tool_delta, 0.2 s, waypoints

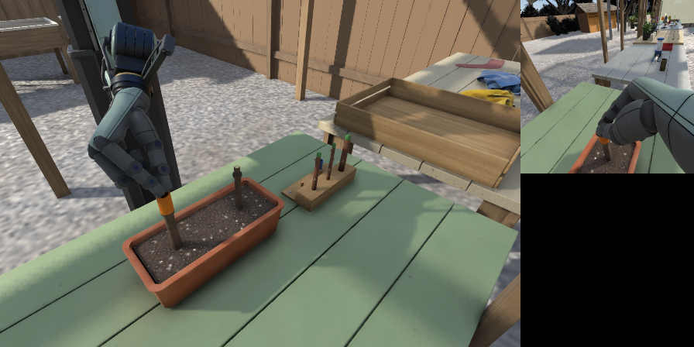R -164 279 341, 53 76 -38, -58 -1 -82, 0, tips 24 49 149, 26 62 151, 8 53 83, -13 49 73. Camera 495, 0 60 80, 100 0 0

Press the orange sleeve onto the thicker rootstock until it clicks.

R496502508500496501500t497517494i500482492m500500496r500501497
